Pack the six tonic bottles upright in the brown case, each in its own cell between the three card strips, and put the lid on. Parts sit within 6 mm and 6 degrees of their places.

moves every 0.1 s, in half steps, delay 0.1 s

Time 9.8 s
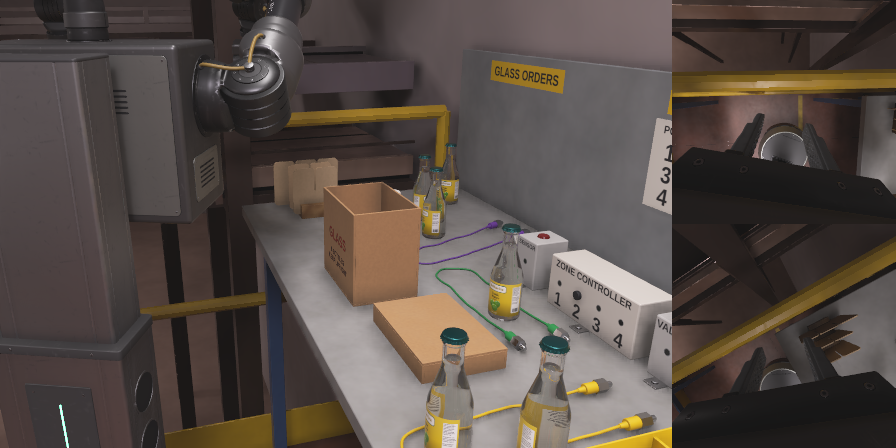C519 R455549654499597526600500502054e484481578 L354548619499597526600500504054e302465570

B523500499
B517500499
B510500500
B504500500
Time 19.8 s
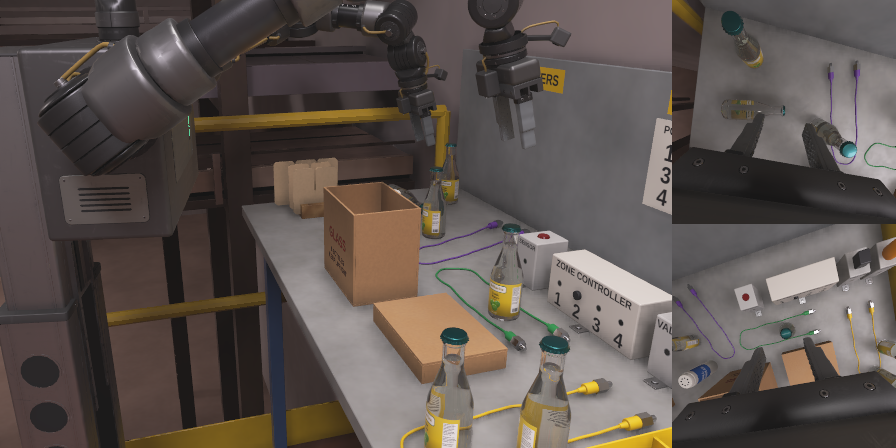C519 R576549489525597506524500403054e510481444 L560576622525597507528500404054e483499629

L496508508501512504534
L490518516504526507500
L485532526506540511500
L480542536506552513500e502526512
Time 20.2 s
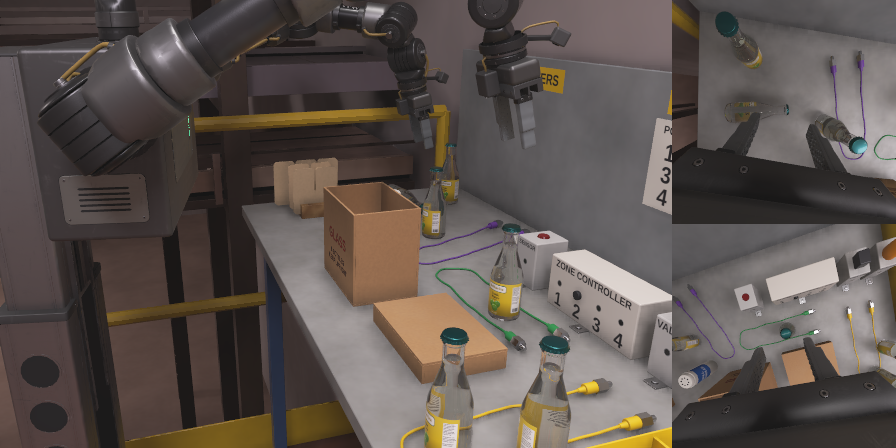C519 R576549489525597506524500403054e510481444 L559578623522597506517502401072e483499629

L476552543506566517500e507532508
L475556546507572517500e511538507
L475560546508576518500e516534497
L476562543508576518500e521542493
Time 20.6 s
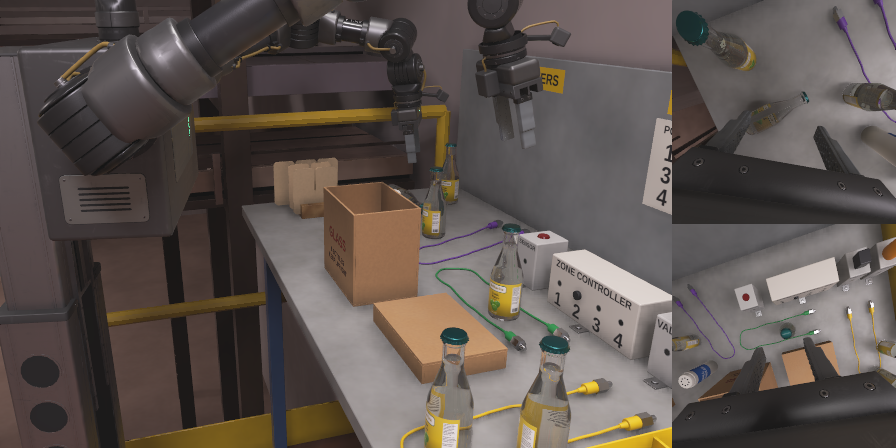C519 R576549489525597506524500403054e510481444 L554589632513599502471506404088e484505630

L478564541509576520500e527546485
L479566538508574518500e528546483
L483562531507570517500e527546481
L487560523507562515500e527546479
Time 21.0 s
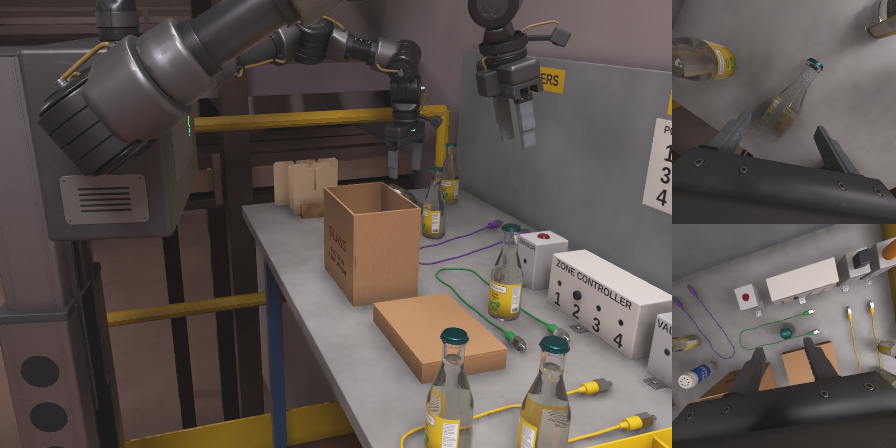C519 R576549489525597506524500403054e510481444 L550602640501600504427504432088e489514628

L492556513506542511500
L496554506504524505500
L498552501503510501500e506540498
L498552501e504542499
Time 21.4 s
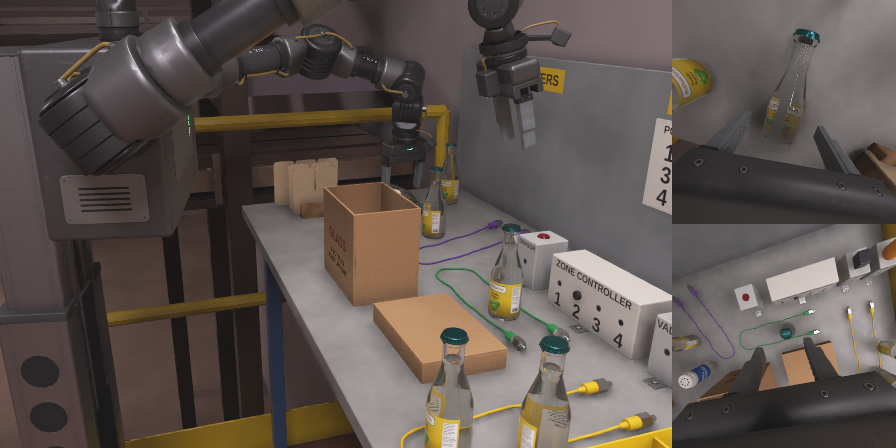C519 R576549489525597506524500403054e510481444 L548614643496600507411500454088e493522625

L498548501
L500542500
L502530499
L501516497500500500460
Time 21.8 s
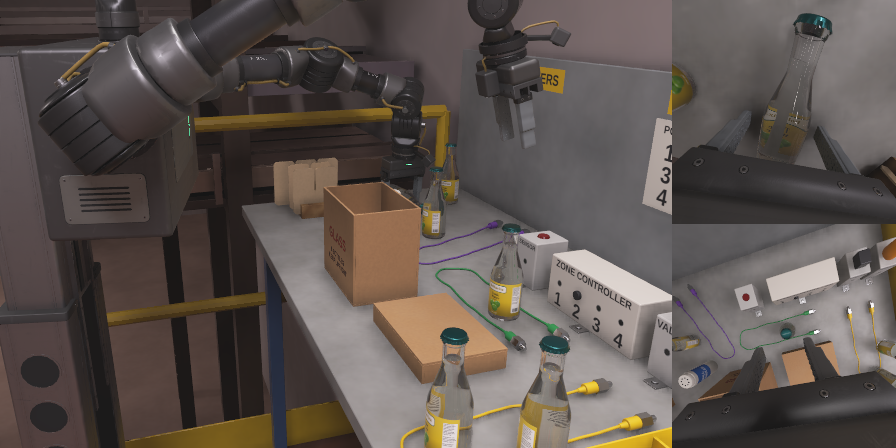C519 R576549489525597506524500403054e510481444 L548623643496600508411500454088e494530624

L499506498500500500460
L500502500500500500460
L500500500500500500460
L500500500500500500460
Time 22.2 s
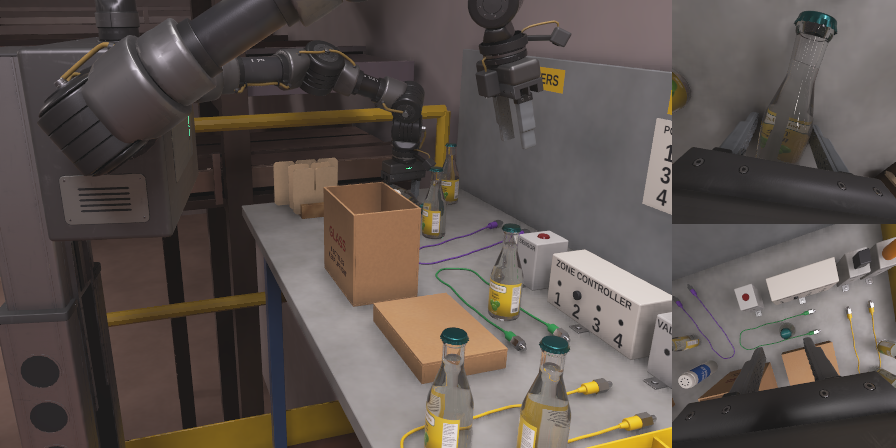C519 R576549489525597506524500403054e510481444 L548625643496600508411500454062e495531623

L500500500500500500460
L500500500500500500490
L500500500500500500490
L500500500500500500490
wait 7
L500482500
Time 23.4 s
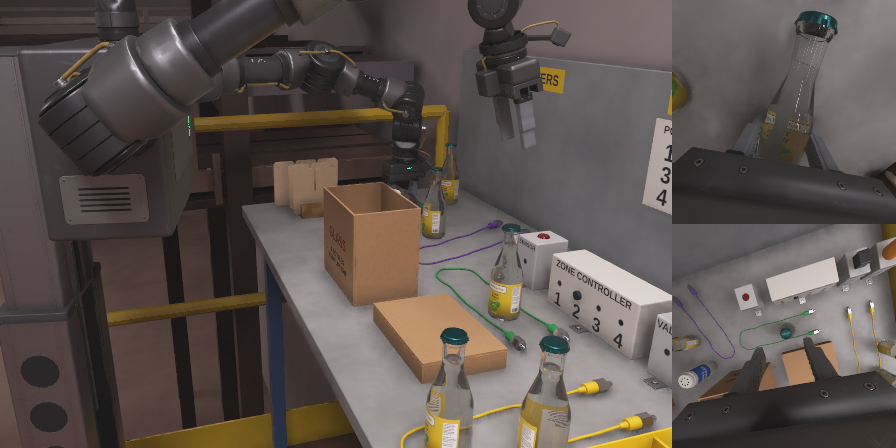C519 R576549489525597506524500403054e510481444 L548625643496600508411500454053e495532623

L499462498
L499434496497500497500
L498414488491502497500
L496402468479504494500
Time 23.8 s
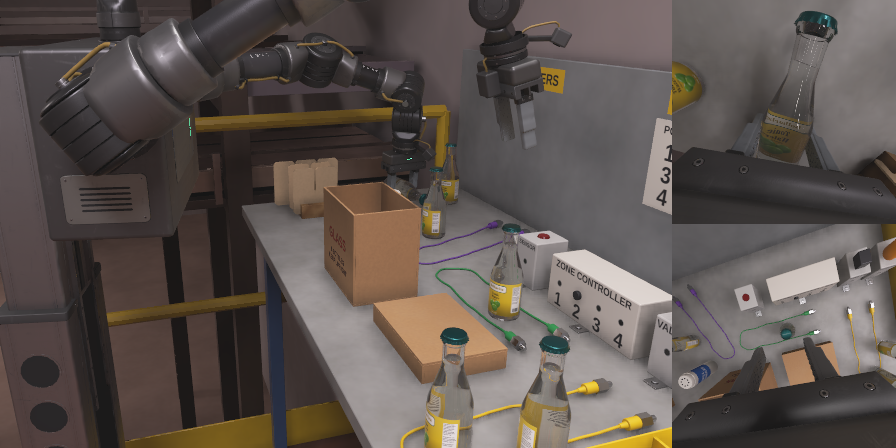C519 R576549489525597506524500403054e510481444 L548616643497600506411500455053e494527625

L494404443472506492500
L491414421467506490500
L489424407465506490500
L488432397463506491500
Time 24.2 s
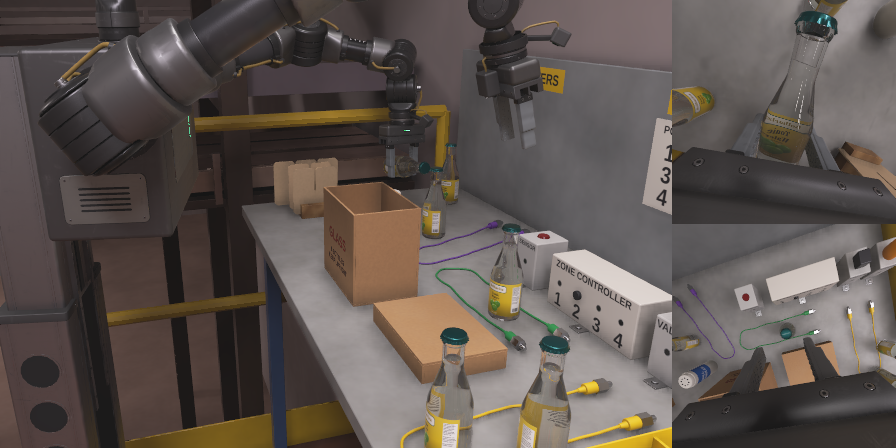C519 R576549489525597506524500403054e510481444 L547599631503599488409497458053e486516632

L486440391463506491500
L487446389465506490500
L486448385465508488500
L486452385465508488500
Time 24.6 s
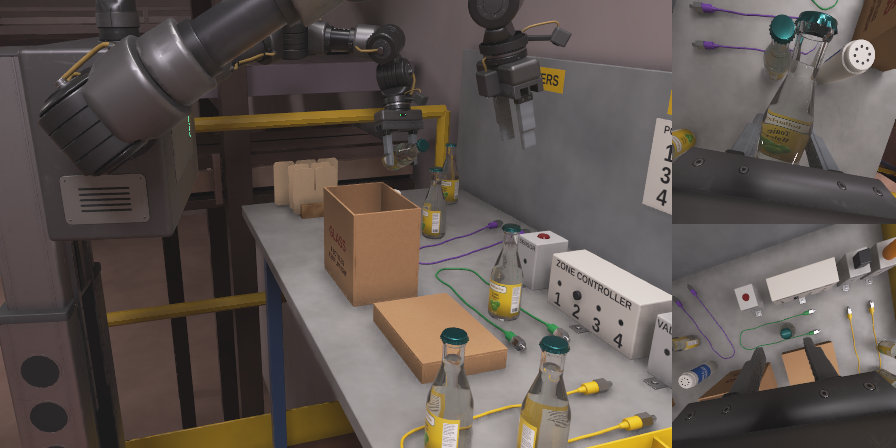C519 R576549489525597506524500403054e510481444 L545587609508593464407494463053e478513639

R496498501 L484454385463506491500
R487492506 L483456383463506491500
R473484513 L483458382463506489500
R455474523500498500500 L483460382463508489500
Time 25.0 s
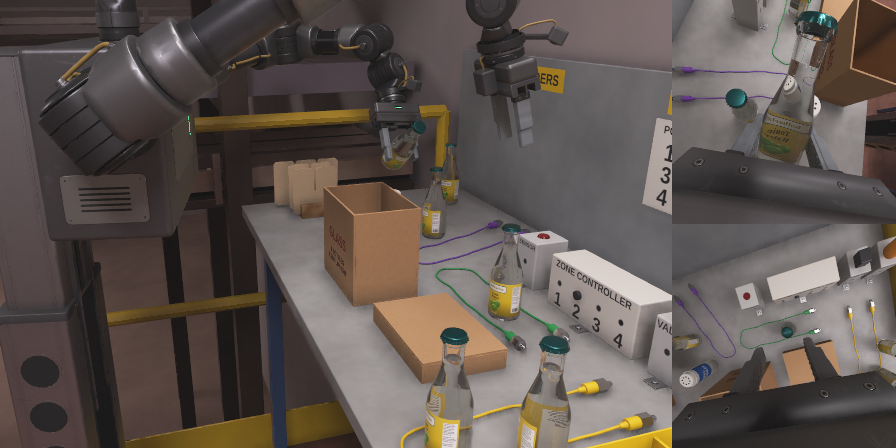C519 R574548490525597506524500403054e510480444 L542578586512581443405493469053e472517644

R440466530e474462498 L483460383463508489500
R428460536500498500500e465452503 L483462383465506490500
R419454541500498500500e462452506 L483462383465506490500
R414452547500496500500e457450510 L483462382463506489500
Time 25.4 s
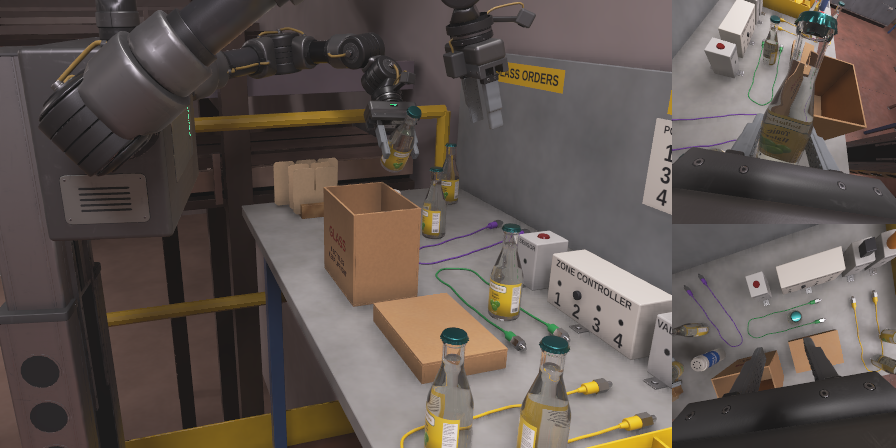C519 R562541496525597506525500403054e505473443 L538571563515565425403493475053e471524646

R416452546e452448515 L483462382463506489500
R414454547501498502500e453454517 L483464383463506489500
R414456545501498502500 L483466382463506489500e531544477
R419460541501496502500 L483470382463506489500
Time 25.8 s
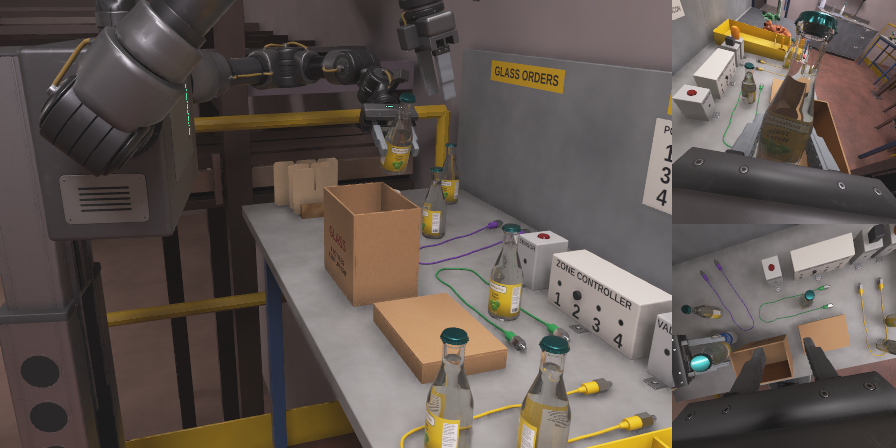C519 R547533505526596507527500404054e496463446 L535565543515546413402495480053e474532644

R428466536e460468519 L481472382465506490500
R444480529e463470516 L483480390465506490500
R461496521 L484488398468506492500
R480506511 L487504422472504492500
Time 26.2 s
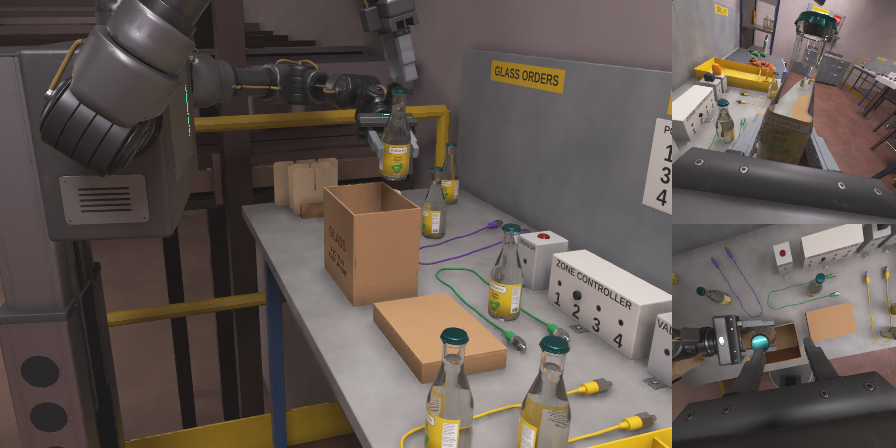C519 R531526513525597507528500404054e488457449 L532559517513521403401498486053e482542637

R495508504 L491516446479504494500
L498520473
R500502500 L499514490
hold
